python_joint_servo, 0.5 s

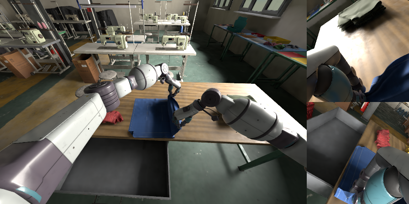R joints 56 56 -46 119 87 -70 -39, 532 -163 916, -1 0 -100, 5 100 0, 0, tips 20 50 153, 31 62 155, 8 61 154. L joints 93 5 -81 47 102 -60 -54, 845 -168 897, 0 0 -100, -5 100 0, 0, tips 22 -46 154, 30 -62 155, 11 -61 155. Torso joints 500. Base. Head 0 45. Camera 184 0 1471, 71 0 -71, 0 -100 0
right.servo_j([0.971, 0.973, -0.797, 2.077, 1.512, -1.221, -0.688])
right.gripper.move(0.000)
right.move_thumb(0.020, 0.050, 0.153)
right.move_index(0.031, 0.062, 0.155)
right.move_middle(0.008, 0.061, 0.154)
left.servo_j([1.629, 0.083, -1.408, 0.827, 1.775, -1.046, -0.950])
left.gripper.move(0.000)
left.move_thumb(0.022, -0.046, 0.154)
left.move_index(0.030, -0.062, 0.155)
left.move_middle(0.011, -0.061, 0.155)
torso.move(0.500)
base.move(0.000, 0.000, 0.000)
head.move(0.000, 0.786)

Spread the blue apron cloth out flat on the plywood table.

right.servo_j([0.974, 0.915, -0.834, 2.063, 1.460, -1.226, -0.693])
right.move_thumb(0.026, 0.086, 0.135)
right.move_index(0.028, 0.036, 0.142)
right.move_middle(0.008, 0.048, 0.147)
left.servo_j([1.610, 0.099, -1.390, 0.808, 1.787, -1.078, -1.034])
left.move_thumb(0.026, -0.086, 0.135)
left.move_index(0.028, -0.036, 0.142)
left.move_middle(0.007, -0.048, 0.148)
